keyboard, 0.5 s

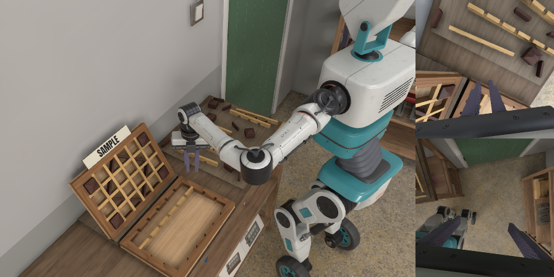R 632 753 1442, 0 100 0, 78 0 63, 128. L -59 993 906, 0 100 0, 100 0 4, 20. Base. Camera 1070, 0 68 73, 100 0 0

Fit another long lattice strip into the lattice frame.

L> d44 w98 q20
